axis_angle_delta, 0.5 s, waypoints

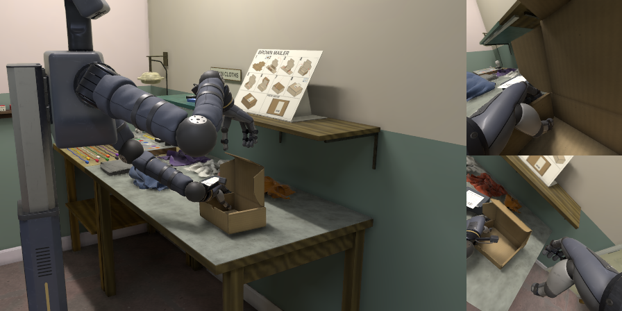R 466 -199 339, -1 -1 -100, 96 26 -1, 65, tips 15 7 124, 21 87 125, 4 87 125, -12 87 122, -27 89 109. L 573 102 34, 65 9 -76, -36 -84 -41, 29, tips 15 -25 124, 21 -69 126, 4 -69 125, -12 -70 121, -28 -72 109. Base. Camera -126 -1492 651, 40 89 -24, 91 -41 0

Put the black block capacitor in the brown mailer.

right position: 0.3 0.1 -0.1; rotation: -0.29 0.96 0.04 0.2; thumb: 0.0 0.0 0.0; index: 0.1 0.1 0.0; middle: 0.0 0.0 0.0; ring: 0.0 -0.1 -0.1
left position: -1.8 -0.1 3.2; rotation: -0.58 0.78 -0.23 5.9; gripper: 4.1; thumb: 0.1 0.7 0.0; index: 0.0 -0.7 0.0; middle: 0.0 -0.7 0.0; ring: 0.0 -0.7 0.0; little: 0.0 -0.7 0.0
base: 0.0 0.0 0.0
